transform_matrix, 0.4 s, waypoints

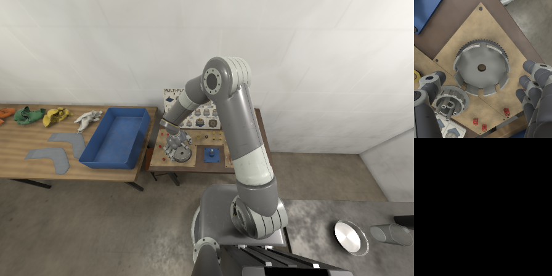R 438 345 77, 0 0 -100, -68 73 0, 135, tips 0 -80 176, 30 78 178, 0 78 178, -30 78 178. Camera 10 159 875, 55 1 -84, 3 -100 0
matrix: -0.732 -0.682 0.000 0.438 -0.682 0.732 -0.004 0.345 0.003 -0.003 -1.000 0.077; gripper: 0.135; thumb: 0.000 -0.080 0.176; index: 0.030 0.078 0.178; middle: 0.000 0.078 0.178; ring: -0.030 0.078 0.178

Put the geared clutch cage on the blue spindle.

matrix: -0.726 -0.688 -0.001 0.440 -0.688 0.726 0.003 0.344 -0.001 0.003 -1.000 0.041; gripper: 0.136; thumb: 0.000 -0.081 0.176; index: 0.030 0.079 0.178; middle: 0.000 0.079 0.178; ring: -0.030 0.079 0.178
